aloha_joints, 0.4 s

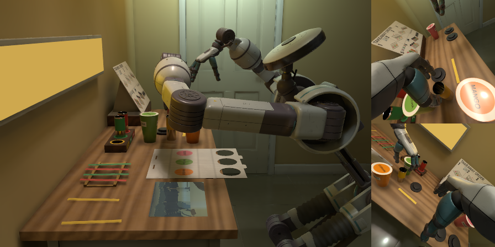R joints 143 100 -63 121 -78 92 -166, 479 -519 1111, 0 0 -100, 98 17 0, 119, tips 21 -14 152, 30 130 154, 6 130 155. L joints 133 12 -75 96 90 -69 12, 655 -259 1008, 0 0 -100, -27 96 0, 66, tips 21 -15 153, 34 -101 154, 9 -101 155. Torso joints 248. Base. Camera 578 1408 1359, 0 -97 -25, -100 0 -1
[2.329, 0.214, -1.317, 1.679, 1.579, -1.200, 0.202, 0.55, 0.021, -0.015, 0.153, 0.034, -0.101, 0.154, 0.009, -0.101, 0.155, 2.498, 1.753, -1.095, 2.108, -1.358, 1.598, -2.904, 1.00, 0.021, -0.014, 0.152, 0.030, 0.130, 0.154, 0.006, 0.130, 0.155, 0.248, 0.000, 0.000, 0.000]

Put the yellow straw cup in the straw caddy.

[2.283, 0.229, -1.365, 1.719, 1.525, -1.148, 0.220, 0.47, 0.021, -0.021, 0.153, 0.034, -0.096, 0.154, 0.009, -0.096, 0.155, 2.499, 1.753, -1.094, 2.107, -1.357, 1.599, -2.904, 1.00, 0.021, -0.014, 0.152, 0.030, 0.130, 0.154, 0.006, 0.130, 0.155, 0.248, 0.000, 0.000, 0.000]
